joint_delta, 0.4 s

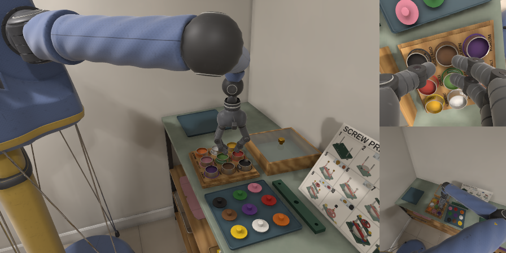R joints 99 74 -117 114 -72 -5 -7, 586 -529 142, 0 1 -100, -72 69 1, 22, tips 0 -22 176, 15 23 178, -15 22 178. Torso joints 874. Camera -100 -1162 749, 53 70 -47, 77 -63 -6

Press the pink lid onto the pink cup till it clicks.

R499549513426490519241496t500502500i500497500m500497500
